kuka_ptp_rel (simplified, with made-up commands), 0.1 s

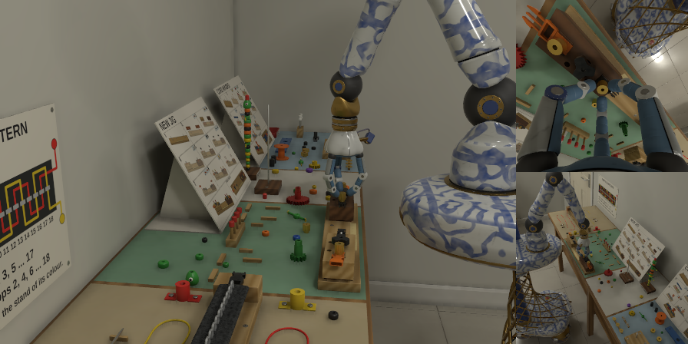R joints 18 22 -5 135 5 23 -135, 354 -126 93, 0 0 -100, -30 95 0, 23, tips 0 -19 146, 17 10 146, -17 10 147. Torso joints 567. Base. Camera 349 1173 503, 15 -95 -27, -99 -16 -1

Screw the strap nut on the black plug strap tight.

PTP_REL {A1 0.83, A2 0.22, A3 0.99, A4 0.02, A5 -1.06, A6 -0.25, A7 -5.33}
GRIP(23.1)
